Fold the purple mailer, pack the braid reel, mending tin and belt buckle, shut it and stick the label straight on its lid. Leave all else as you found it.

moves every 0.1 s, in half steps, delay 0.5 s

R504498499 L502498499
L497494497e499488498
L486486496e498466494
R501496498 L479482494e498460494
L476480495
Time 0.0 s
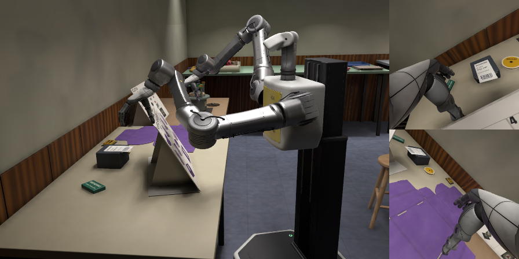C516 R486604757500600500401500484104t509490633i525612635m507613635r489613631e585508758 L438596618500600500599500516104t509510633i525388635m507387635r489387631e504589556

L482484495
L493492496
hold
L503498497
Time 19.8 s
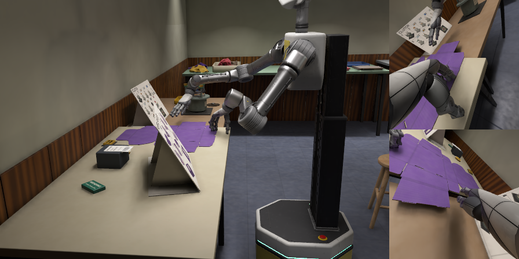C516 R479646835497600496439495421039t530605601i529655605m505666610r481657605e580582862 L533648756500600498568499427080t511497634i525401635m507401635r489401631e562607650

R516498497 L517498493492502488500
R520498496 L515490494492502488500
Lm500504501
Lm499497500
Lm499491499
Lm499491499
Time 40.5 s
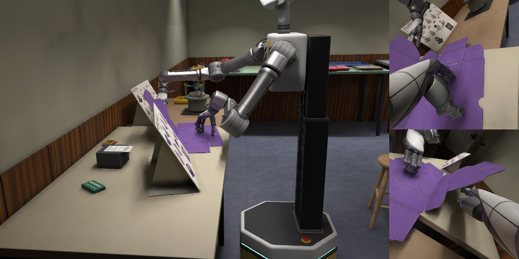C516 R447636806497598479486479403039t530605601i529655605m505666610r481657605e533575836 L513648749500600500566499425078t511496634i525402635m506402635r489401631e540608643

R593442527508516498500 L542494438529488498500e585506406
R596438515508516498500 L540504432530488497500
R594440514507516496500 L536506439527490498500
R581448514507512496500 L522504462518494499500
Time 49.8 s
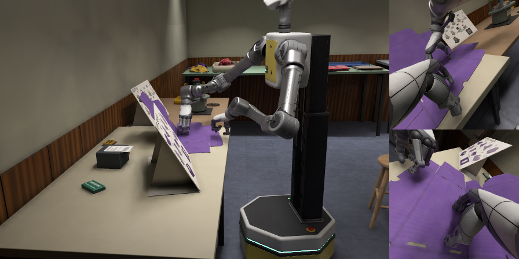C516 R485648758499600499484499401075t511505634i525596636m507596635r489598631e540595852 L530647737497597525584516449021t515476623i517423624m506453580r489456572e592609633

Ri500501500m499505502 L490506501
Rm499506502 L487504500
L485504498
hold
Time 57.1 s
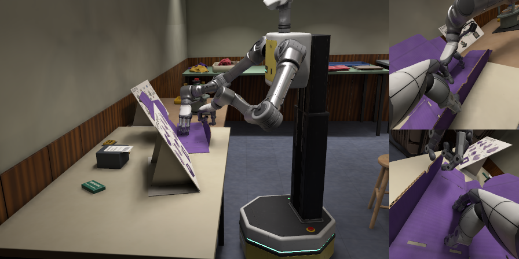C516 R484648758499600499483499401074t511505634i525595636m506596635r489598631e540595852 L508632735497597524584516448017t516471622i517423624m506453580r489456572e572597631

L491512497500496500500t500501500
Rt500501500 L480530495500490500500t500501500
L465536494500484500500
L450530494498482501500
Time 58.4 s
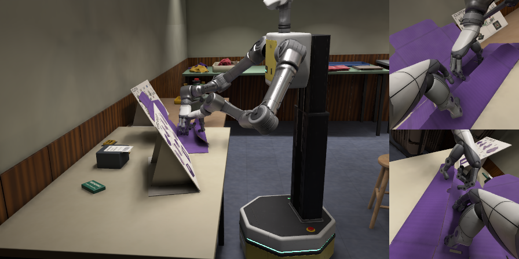C516 R484648758499600499483499401074t511506633i524596635m506596635r489598631e540595852 L493641733493597524593515466026t515480621i517423624m506453580r489456572e571605640

Lt502486504
Lt502485504
L486536496501500504500t502484504
Lt502484504
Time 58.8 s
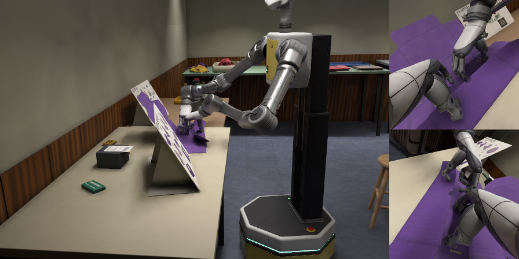C516 R485648758498600499484499401075t511505633i524597635m505596635r489598631e540595852 L492643733493597523594514468027t515481620i517423624m506453580r489456572e569604641

L487536500
Lt502486504
Lt502486503
hold
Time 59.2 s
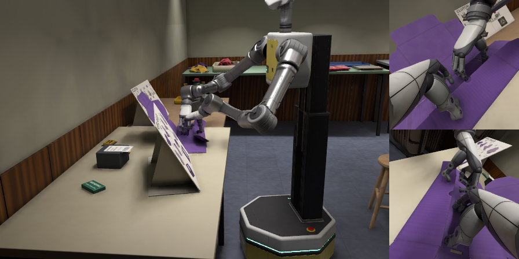C516 R485648758498600499484499401075t511505633i524597635m505596635r489598631e540595852 L492643732493597522594514468024t515478620i517423624m506453580r489456572e569604641

L488526503502506501500
L488510503502512501500
L498492507503518503500
L519478507503520503500t502489502
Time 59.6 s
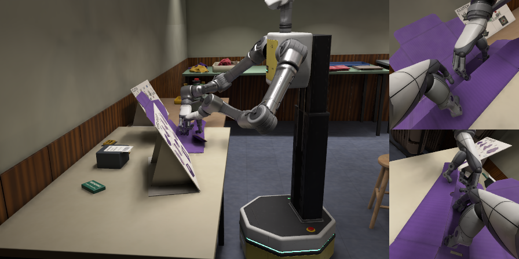C516 R485648758498600499484499401075t511504633i524597635m505595635r489598631e540595852 L491643732492597522594515468021t516475620i517423624m506453580r489456572e569604641

L542470508502522501500
L564470504501522502500t501496500
L563480502496510499500t500501500
L545496497491490498500t499505500
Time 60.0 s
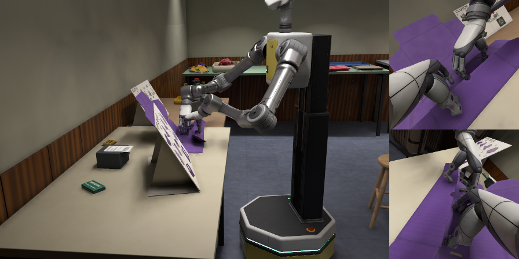C516 R484648758499600499483499401076t511504633i524596635m506595635r489598631e540595852 L491642732494597522591514462018t516473623i517423624m506453580r489456572e568602639

L527506494486474496500t499507500
L521510494484468496500t499507499
L521508494484468496500t499506499e502532535
L523510493484468496500t499505499e499530538
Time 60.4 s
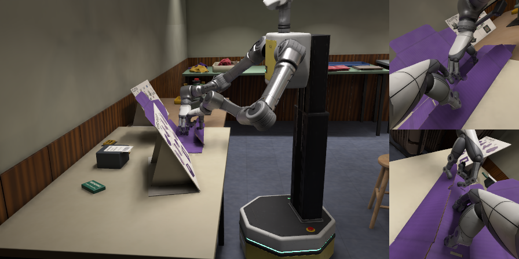C516 R484648758499600499483499401076t511504633i524596635m506595635r489598631e540595853 L500637733496597523586516451010t517464624i517423624m506453580r489456572e570598633

L522510491484468496500e497530540
L519508492485470498500e497528540
L513504496487478500500
L508502500
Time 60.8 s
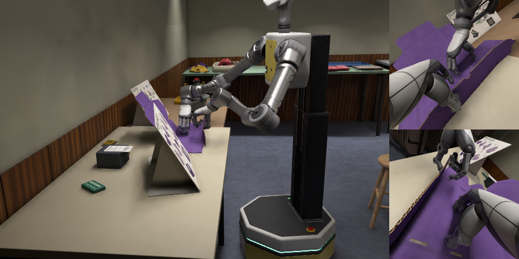C516 R484648758499600499483499401076t511504633i524596635m506595635r489598631e540595852 L505638731494599514594510466017t516471623i517423624m506453580r489456572e572605639

hold
hold
hold
hold
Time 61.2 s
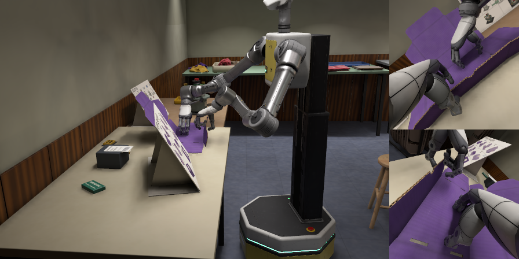C516 R484648758499600499483499401076t511504633i524596635m506595635r489598631e540595852 L509639729494600503599506487021t515475623i517423624m506453580r489456572e572610646

hold
L502502499
hold
hold
Lt500499500
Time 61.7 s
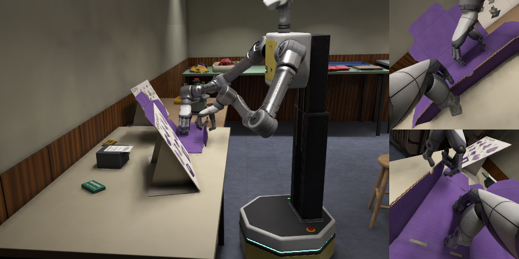C516 R484648758499600499483499401076t511504633i524597635m506595635r489598631e540595852 L509640729494600500599506489021t515475622i517423624m506453580r489456572e572610646

Lt501496500i500504500
Lt501494500i500505500
Li500505500
Lt501495500i501505500
Lt501495500i501505500
Lt501495500i501505500
Lt501495500i500505500
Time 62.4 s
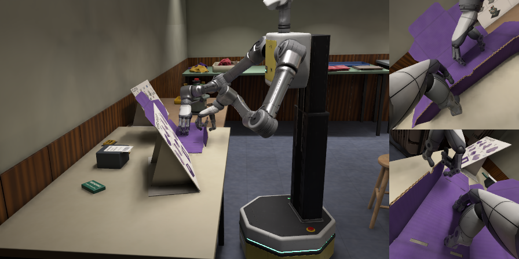C516 R484648758499600499483499401076t511504633i524597635m506595635r489598631e540595852 L510640729494600500599506489018t516473623i517425624m506453580r489456572e572610646

Lt501495500i500505500
Lt501495500i500505500
Lt501495500i501506500
Lt501495500i501506500
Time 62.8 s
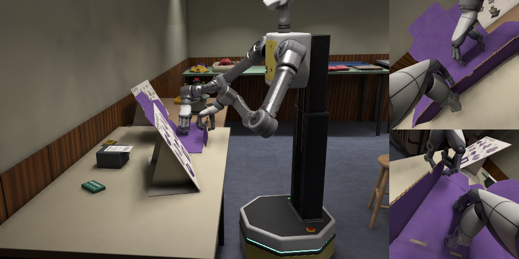C516 R484648758499600499483499401076t511504633i524597635m506595635r489598631e540595852 L510640729494600500599506489008t517466622i519431624m506453580r489456572e572610646

Lt501495500i501506500
Lt500500499i500506500
Lt500497499i500502499
Lt501493497i501506496m500500497r500500498
